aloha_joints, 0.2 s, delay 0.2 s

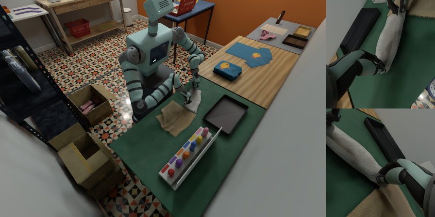R joints 50 37 -57 127 59 -111 100, 411 -47 54, 0 0 -100, 95 30 0, 0, tips 13 48 102, 17 60 105, 4 59 105. L joints 35 42 -40 138 83 -132 106, 353 134 55, -24 5 -97, -95 20 24, 0, tips 14 -46 103, 19 -59 105, 3 -54 104. Torso joints 226. Base. Camera 777 -708 848, -42 48 -77, 74 67 1
[0.618, 0.737, -0.704, 2.400, 1.451, -2.296, 1.843, 0.00, 0.014, -0.046, 0.103, 0.019, -0.059, 0.105, 0.003, -0.054, 0.104, 0.877, 0.643, -1.001, 2.219, 1.036, -1.940, 1.752, 0.00, 0.013, 0.048, 0.102, 0.017, 0.060, 0.105, 0.004, 0.059, 0.105, 0.226, 0.000, 0.000, 0.000]

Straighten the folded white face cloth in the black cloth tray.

[0.645, 0.760, -0.673, 2.410, 1.480, -2.293, 1.841, 0.00, 0.016, -0.067, 0.091, 0.017, -0.041, 0.100, 0.003, -0.052, 0.102, 0.906, 0.635, -0.986, 2.224, 1.090, -1.992, 1.793, 0.00, 0.016, 0.066, 0.091, 0.017, 0.041, 0.099, 0.004, 0.052, 0.103, 0.226, 0.000, 0.000, 0.000]
